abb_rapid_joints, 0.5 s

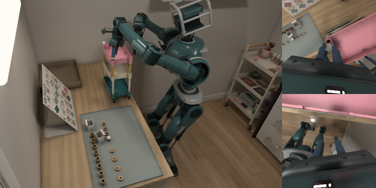R joints 107 58 -82 134 -69 99 49, 302 -197 297, 1 0 -100, 48 -88 0, 34. L joints 116 9 -89 75 -72 93 38, 480 -30 393, 15 -9 -98, -51 -86 0, 23. Torso joints 419. Base. Camera 608 1200 1049, -20 -76 -61, -98 20 7
T_ROB_R: MoveAbsJ [106.7,58.2,-82.1,134.0,-68.6,99.1,49.2], vmax, fine, tool0;
T_ROB_R: g_MoveTo 34.1;
T_ROB_L: MoveAbsJ [116.5,8.9,-89.1,75.4,-71.8,92.8,37.8], vmax, fine, tool0;
T_ROB_L: g_MoveTo 22.5;
Set_torso [419.1];
Set_base [0.0,0.0,0.0];

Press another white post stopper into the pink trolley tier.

T_ROB_L: MoveAbsJ [115.3,8.3,-89.5,73.9,-72.3,91.8,36.8], vmax, fine, tool0;
T_ROB_L: g_MoveTo 0.5;
Set_base [-0.2,-0.1,0.0];
